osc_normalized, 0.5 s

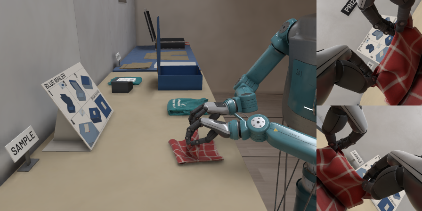R 530 -41 84, 69 -10 -72, 72 21 66, 0, tips 17 45 121, 21 58 125, 4 57 124. L 568 73 73, 69 -10 -72, -61 46 -64, 0, tips 17 -45 122, 16 -58 125, 4 -53 124. Base. Camera 750 882 503, -8 -94 -34, -100 9 -2

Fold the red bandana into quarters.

[-0.183, -0.006, -0.177, -0.003, -0.090, -0.016, 1.00, 0.000, 0.000, 0.000, 0.000, 0.000, 0.000, 0.000, 0.000, 0.000, -0.150, -0.010, -0.147, -0.003, -0.098, -0.012, 1.00, 0.000, 0.000, 0.000, 0.000, 0.000, 0.000, 0.000, 0.000, 0.000, 0.000, 0.000, 0.000]
